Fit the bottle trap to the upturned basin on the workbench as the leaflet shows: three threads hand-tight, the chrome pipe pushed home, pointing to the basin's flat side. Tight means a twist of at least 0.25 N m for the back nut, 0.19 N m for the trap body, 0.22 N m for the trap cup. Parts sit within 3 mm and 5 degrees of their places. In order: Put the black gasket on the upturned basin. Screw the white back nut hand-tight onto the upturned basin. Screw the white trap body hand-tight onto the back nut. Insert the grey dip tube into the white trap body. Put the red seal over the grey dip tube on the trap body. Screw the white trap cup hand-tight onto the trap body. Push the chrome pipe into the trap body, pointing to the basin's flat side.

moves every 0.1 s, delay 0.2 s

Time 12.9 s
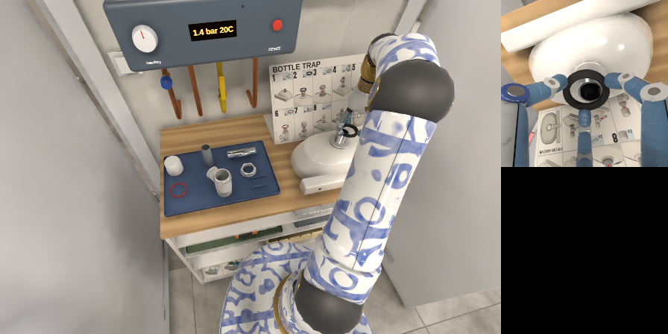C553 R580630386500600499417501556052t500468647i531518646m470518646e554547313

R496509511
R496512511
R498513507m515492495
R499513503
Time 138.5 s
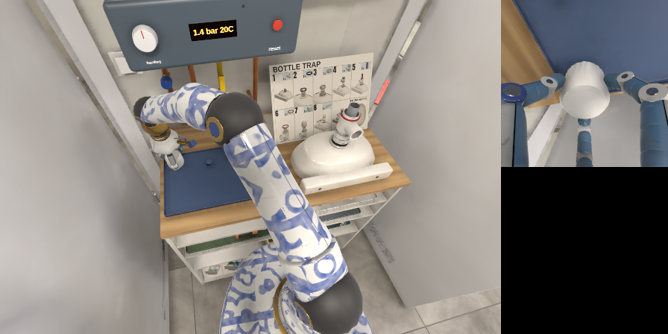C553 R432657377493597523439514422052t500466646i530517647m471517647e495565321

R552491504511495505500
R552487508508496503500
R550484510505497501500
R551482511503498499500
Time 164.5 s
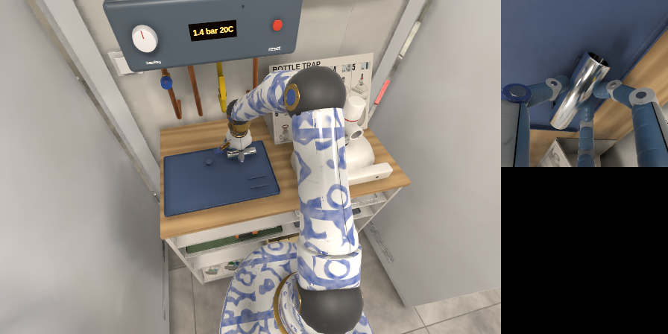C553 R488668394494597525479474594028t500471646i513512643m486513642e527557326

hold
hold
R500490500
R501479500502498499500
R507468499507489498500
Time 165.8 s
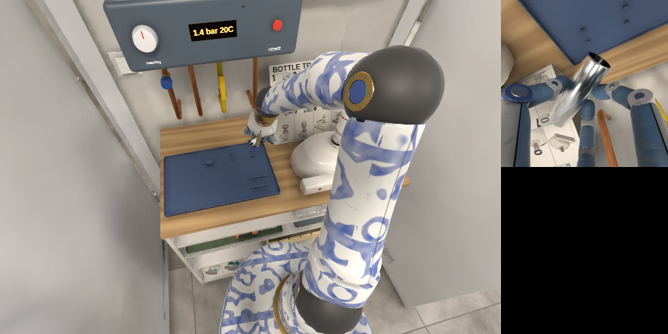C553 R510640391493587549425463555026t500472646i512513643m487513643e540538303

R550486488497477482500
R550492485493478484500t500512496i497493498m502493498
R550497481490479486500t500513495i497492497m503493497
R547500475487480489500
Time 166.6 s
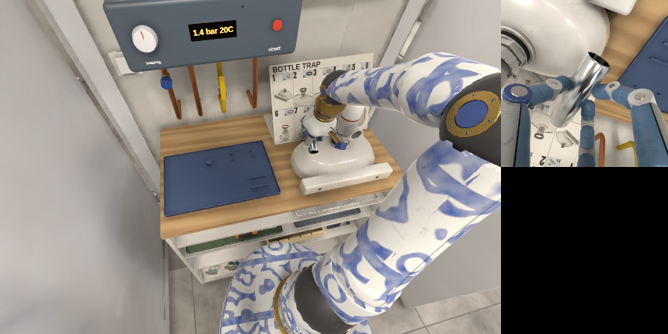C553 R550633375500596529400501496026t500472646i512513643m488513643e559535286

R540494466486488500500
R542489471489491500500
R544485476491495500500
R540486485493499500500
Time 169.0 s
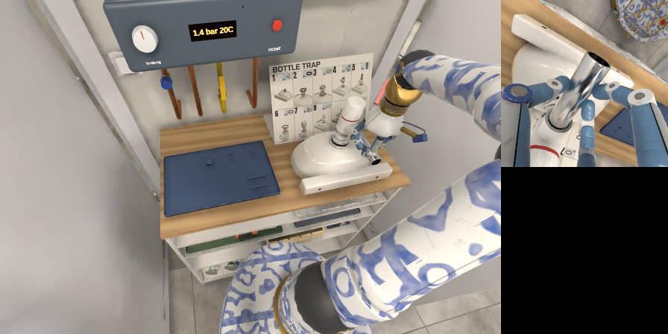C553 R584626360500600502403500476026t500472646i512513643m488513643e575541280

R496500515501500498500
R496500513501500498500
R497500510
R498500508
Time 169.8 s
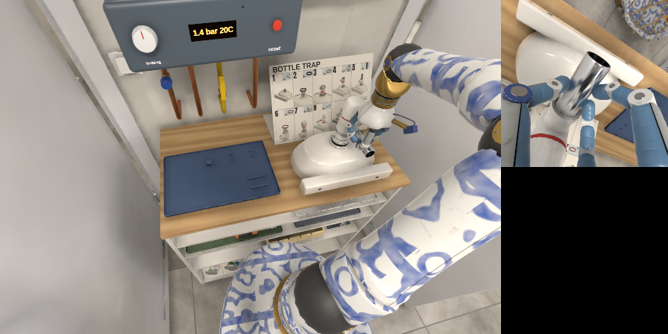C553 R582626367502600503403503476026t500472646i512513643m488513643e576543286

R500500502
hold
hold
hold
R500499501
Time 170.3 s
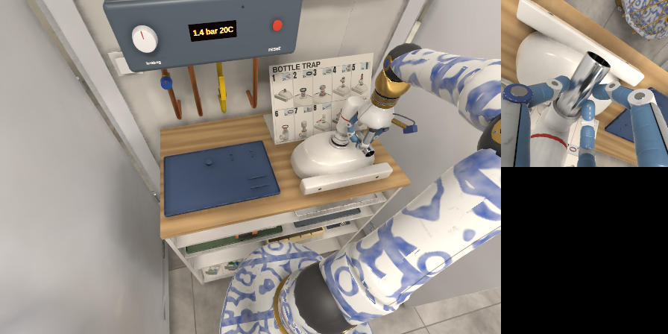C553 R582626367502600503403503476026t500472646i512513643m488513643e576543287

R499499502
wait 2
R500500501t500510497i497494498m502495498
Rt500503499i499498499m501498499
Rt500499500i501500500m499500500
Rt500499500i501501500m498501500
R500500500t500498500i502501500
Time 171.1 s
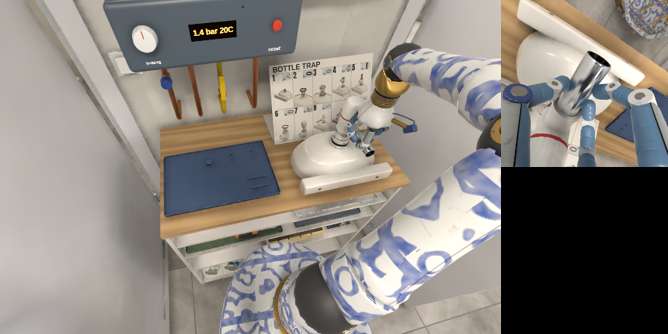C553 R582626368502600503403503476026t500472646i512513643m488513642e577544287

R500500499t500498500i503501500m497501500
Rt500494500i508503501m492503501
R500499498t500489500i516506503m484506503
R502495494t500484500i521508503m478508503
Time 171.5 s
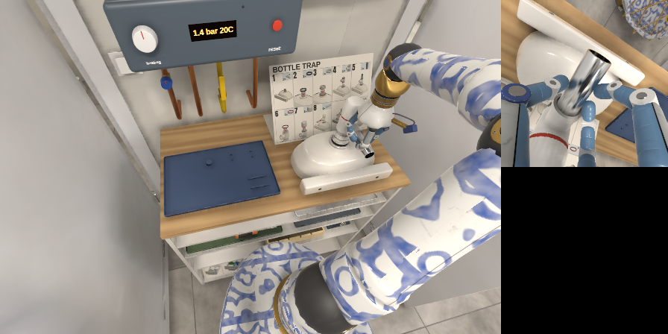C553 R582626368502600503403503476030t500470646i513514643m487514642e577543287

R503489489t500482500i523509502m477509503
R503479486t500486500i519508501m481508501e494492485
R504471485t500493500m488505501
R509469486501500499500
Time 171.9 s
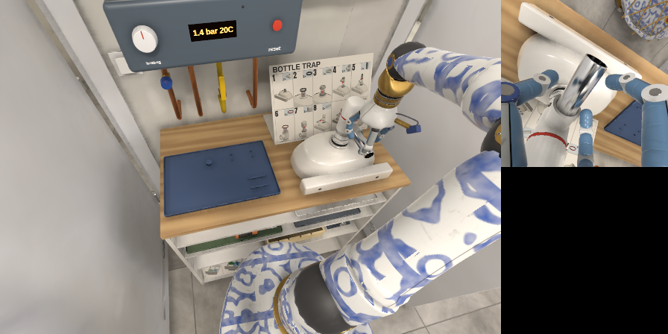C553 R583624365502600503403503476068t500454647i533521646m467521646e575542284

R514472488502500498500i503501500
R523476490504500497500
R530479492506500496500
R526483494506500496500
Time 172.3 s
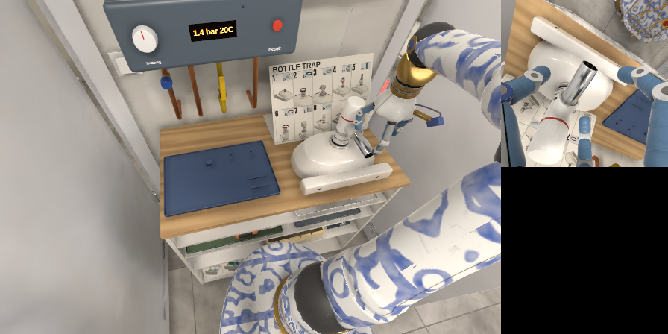C553 R586612360504600505403505476089t500447647i545526646m455526647e570537277

R519488496505500496500
R510494498
hold
hold
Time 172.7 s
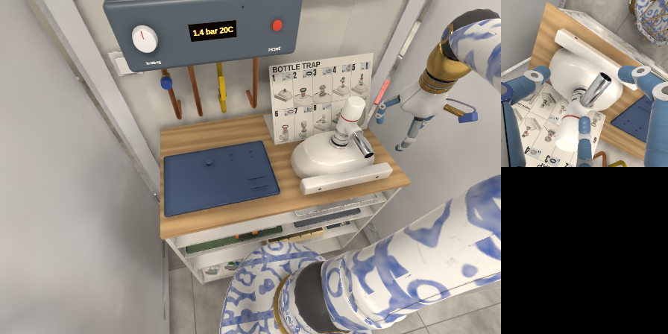C553 R596605357508599513403511477089t500447647i546526646m455526647e567535271

hold
hold
hold
hold
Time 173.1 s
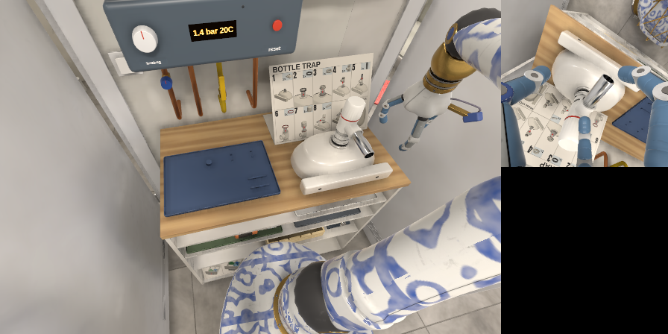C553 R598604357510598514403513477089t500447647i546526646m455526647e567535271

hold
hold
hold
hold
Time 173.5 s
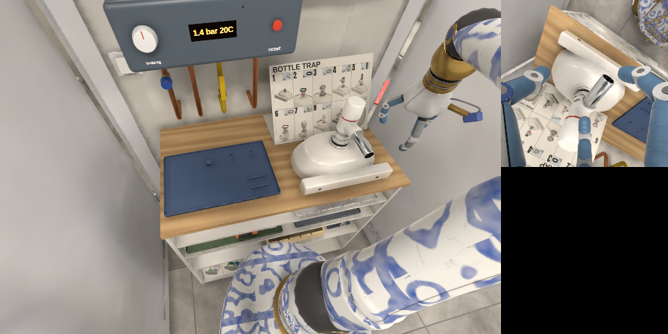C553 R598604357510599514403513477089t500447647i546526646m455526647e567535271

done
